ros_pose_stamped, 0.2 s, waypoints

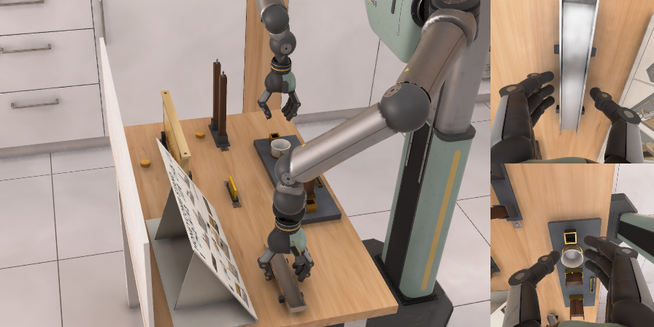R 354 -149 133, 0 0 -100, -100 0 0, 38, tips 0 -29 144, 23 27 146, 0 27 146, -23 27 146. L 505 407 34, -1 0 -100, 100 -2 -1, 57, tips 0 38 145, 23 -37 147, 0 -37 147, -23 -37 147. Base. Camera 961 1574 1266, -23 -78 -59, -96 26 3
right_pose: {position: {x: 0.3536, y: -0.1491, z: 0.1329}, orientation: {x: -0.706, y: 0.708, z: 0.001, w: 0.001}}
right_gripper: {position: 0.0375}
right_thumb: {thumb_x: 0.0000, thumb_y: -0.0285, thumb_z: 0.1445}
right_index: {index_x: 0.0230, index_y: 0.0267, index_z: 0.1464}
right_middle: {middle_x: 0.0000, middle_y: 0.0267, middle_z: 0.1463}
right_ring: {ring_x: -0.0230, ring_y: 0.0273, ring_z: 0.1464}
left_pose: {position: {x: 0.5047, y: 0.4067, z: 0.0342}, orientation: {x: -0.714, y: -0.700, z: 0.002, w: 0.005}}
left_gripper: {position: 0.0568}
left_thumb: {thumb_x: 0.0000, thumb_y: 0.0379, thumb_z: 0.1452}
left_index: {index_x: 0.0230, index_y: -0.0366, index_z: 0.1468}
left_middle: {middle_x: 0.0000, middle_y: -0.0365, middle_z: 0.1468}
left_ring: {ring_x: -0.0230, ring_y: -0.0365, ring_z: 0.1467}
base: {forward: 0.0000, left: 0.0000, turn_left: 0.000}

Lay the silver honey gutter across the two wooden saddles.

right_pose: {position: {x: 0.3535, y: -0.1492, z: 0.1329}, orientation: {x: -0.706, y: 0.708, z: 0.001, w: 0.001}}
right_gripper: {position: 0.0370}
right_thumb: {thumb_x: 0.0000, thumb_y: -0.0287, thumb_z: 0.1444}
right_index: {index_x: 0.0230, index_y: 0.0269, index_z: 0.1463}
right_middle: {middle_x: 0.0000, middle_y: 0.0270, middle_z: 0.1464}
right_ring: {ring_x: -0.0230, ring_y: 0.0277, ring_z: 0.1463}
left_pose: {position: {x: 0.5043, y: 0.4068, z: 0.0276}, orientation: {x: -0.714, y: -0.700, z: 0.001, w: 0.004}}
left_gripper: {position: 0.0571}
left_thumb: {thumb_x: 0.0000, thumb_y: 0.0384, thumb_z: 0.1453}
left_index: {index_x: 0.0230, index_y: -0.0369, index_z: 0.1468}
left_middle: {middle_x: 0.0000, middle_y: -0.0369, middle_z: 0.1468}
left_ring: {ring_x: -0.0230, ring_y: -0.0369, ring_z: 0.1468}
base: {forward: 0.0001, left: -0.0001, turn_left: 0.000}
